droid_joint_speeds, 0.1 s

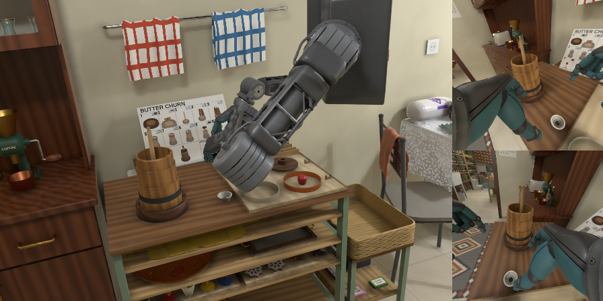R joints 17 48 -44 123 37 -53 51, 439 -90 221, -10 42 -90, 98 22 0, 55, tips 15 -1 125, 15 94 126, 6 44 75, -10 40 66. L joints 38 49 -77 131 8 -72 106, 405 63 219, 8 -40 -91, -98 -22 1, 55, tips 15 1 124, 15 -94 125, 6 -43 75, -10 -40 66. Torso joints 537. Base. Camera -45 1188 749, 33 -86 -38, -94 -32 -8

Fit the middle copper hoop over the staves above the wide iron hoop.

[-0.48, 0.74, 0.00, 0.16, 0.35, 0.79, -0.43, 0.43, 0.000, 0.000, 0.000, 0.000, 0.000, 0.000, 0.000, 0.000, 0.000, 0.000, 0.000, 0.000, -0.44, -0.69, -0.46, -0.09, -0.91, -0.77, 0.51, 0.43, 0.000, 0.000, 0.000, 0.000, 0.000, 0.000, 0.000, 0.000, 0.000, 0.000, 0.000, 0.000, 0.003, 0.000, 0.000, 0.00]
